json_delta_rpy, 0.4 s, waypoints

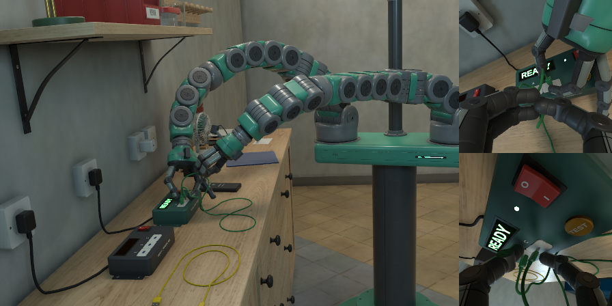R 808 -485 854, 52 27 -81, -73 63 -26, 60, tips 0 -24 147, 12 96 134, -12 12 146. L 806 -429 918, 40 -68 -62, -88 -9 -47, 0, tips 0 7 130, 12 -3 130, -12 -2 132. Camera 1986 240 1279, -88 -42 -22, -42 91 -8

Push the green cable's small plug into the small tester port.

{"right": {"position": {"x": -0.1, "y": 0.1, "z": -0.2}, "grip": 0.47, "thumb": {"thumb_x": 0.0, "thumb_y": 3.9, "thumb_z": -1.4}, "index": {"index_x": 0.0, "index_y": 0.0, "index_z": -0.1}, "middle": {"middle_x": 0.0, "middle_y": 7.0, "middle_z": 2.3}}, "left": {"position": {"x": 0.0, "y": 0.0, "z": 0.1}, "thumb": {"thumb_x": 0.0, "thumb_y": -2.8, "thumb_z": -1.9}, "index": {"index_x": 0.0, "index_y": 0.7, "index_z": -0.4}, "middle": {"middle_x": 0.0, "middle_y": 4.0, "middle_z": -2.3}}}
